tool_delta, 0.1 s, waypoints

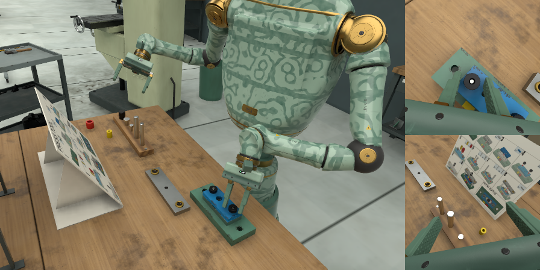R -254 461 1108, -22 57 -79, -93 -37 0, 110. L 141 623 629, -23 84 -48, -90 1 44, 39. Base. Camera 699, 4 52 85, 100 -8 0

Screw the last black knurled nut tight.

R500500501 L500499502501480501500 B500500501
